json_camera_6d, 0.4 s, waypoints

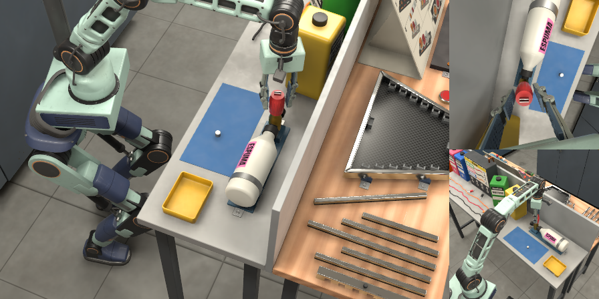R 133 -126 1496, 0 60 80, -99 10 -8, 48. Base. Camera 1278, -1 -60 -80
{"arm": {"position": [0.133, -0.126, 1.496], "rotation": [0.126, 0.791, -0.599, -0.992, 0.100, -0.077], "gripper": 0.048}, "base": [0.000, 0.000, 0.000]}

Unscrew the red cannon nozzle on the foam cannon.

{"arm": {"position": [0.132, -0.127, 1.495], "rotation": [-0.695, 0.571, -0.436, -0.719, -0.550, 0.425], "gripper": 0.048}, "base": [0.000, 0.000, 0.000]}
